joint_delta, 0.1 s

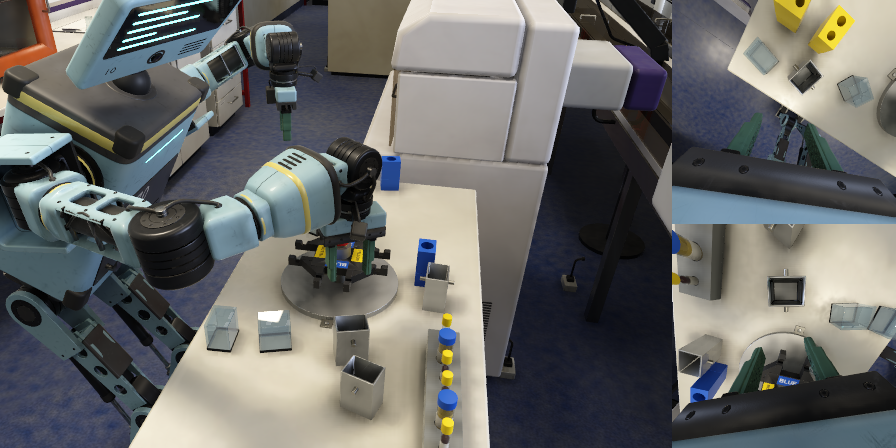R joints 123 30 -87 82 94 -97 112, 577 -169 142, 0 -1 -100, -87 -50 0, 55. L joints 150 77 -98 135 112 -101 81, 330 322 194, 0 0 -100, 36 -93 0, 59. Torso joints 399. Base. Camera 695 -970 727, -15 84 -52, 98 18 1

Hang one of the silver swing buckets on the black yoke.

R503534487484500508359500 L499500500500499500500500 B500500500
